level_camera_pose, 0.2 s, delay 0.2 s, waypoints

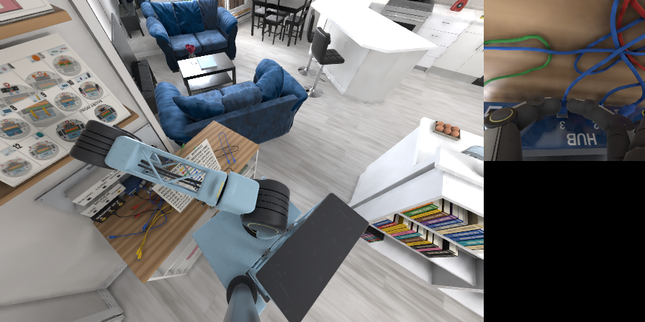R -585 1020 533, -40 90 18, -53 -6 -85, 7, tips 0 -17 158, 30 126 155, 0 13 161, -30 127 155. Base. Camera 1898, 0 84 54, 100 0 0
R354755383460590518447494415007t500500500i500500500m500500500r500500500 B500500500

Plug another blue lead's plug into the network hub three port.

R351755385460590519447495415000t500509495i500499501m500484491
